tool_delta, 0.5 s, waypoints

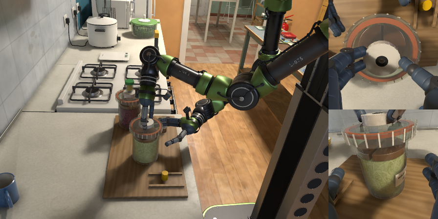R 32 657 884, -93 16 -33, -34 0 94, 123, tips 0 -70 145, 12 70 146, -12 69 146. L -33 585 857, 0 100 0, -12 0 -99, 47, tips 0 31 144, 12 -32 146, -12 -33 146. Base. Camera 774, 3 53 85, 100 -6 0

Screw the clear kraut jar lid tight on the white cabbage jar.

R500500499500500500501t500500500i500500500m500500500 L499499492500500500485t500472490i500525493m500525493 B500500500
